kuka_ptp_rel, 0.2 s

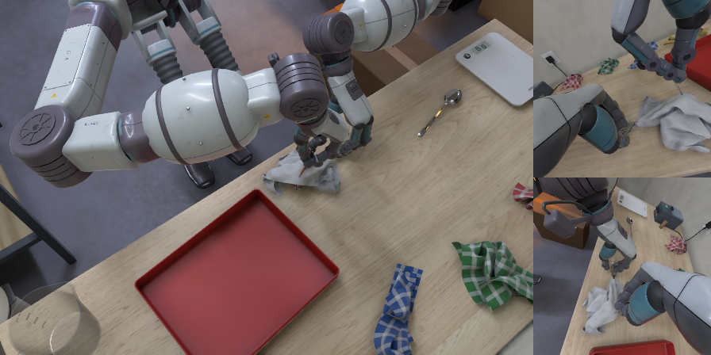R joints 128 42 -75 105 98 -88 -6, 686 -98 975, -12 -32 -94, 31 89 -34, 0, tips 18 60 148, 31 62 154, 5 65 155. L joints 111 40 -70 130 48 -99 92, 661 36 887, 4 -15 -99, -98 -18 -1, 12, tips 21 -42 154, 30 -74 154, 6 -74 155. Torso joints 278. Base. Camera 1069 -467 1790, -41 29 -87, 58 82 0

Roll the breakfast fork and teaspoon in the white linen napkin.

L: PTP_REL {A1 -0.29, A2 0.04, A3 -0.16, A4 0.01, A5 -0.37, A6 0.18, A7 0.02}
L: GRIP(12.1)
